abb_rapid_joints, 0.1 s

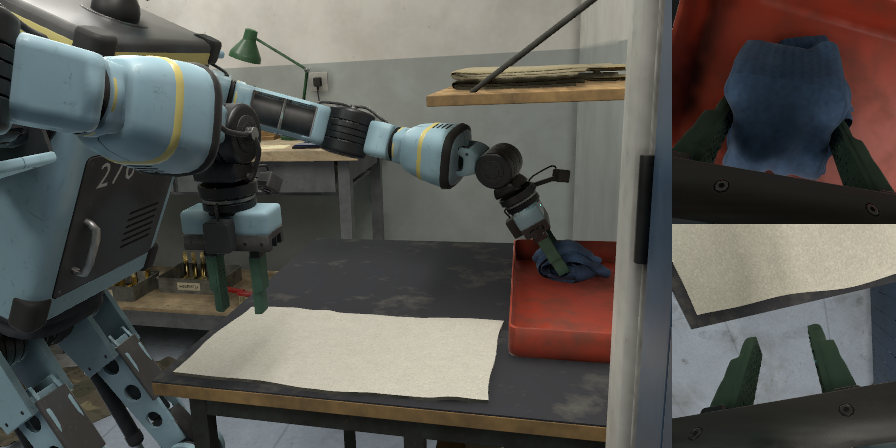R joints 128 50 -114 132 87 -72 -9, 368 -194 900, 1 4 -100, 100 0 1, 42. L joints 94 26 -74 42 62 -50 21, 763 317 810, 53 0 -85, 1 -100 1, 79. Torso joints 419. Base. Camera 708 -872 1175, -29 93 -24, 96 29 -5
T_ROB_R: MoveAbsJ [128.5,50.0,-114.0,132.5,86.8,-71.9,-9.0], vmax, fine, tool0;
T_ROB_R: g_MoveTo 41.5;
T_ROB_L: MoveAbsJ [94.3,25.5,-74.1,41.8,62.4,-49.6,20.6], vmax, fine, tool0;
T_ROB_L: g_MoveTo 78.7;
Set_torso [419.3];
Set_base [0.0,0.0,0.0];

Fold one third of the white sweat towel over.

T_ROB_L: MoveAbsJ [94.6,25.8,-74.1,42.5,62.3,-50.2,20.8], vmax, fine, tool0;
T_ROB_L: g_MoveTo 104.3;
Set_base [0.0,0.1,0.0];
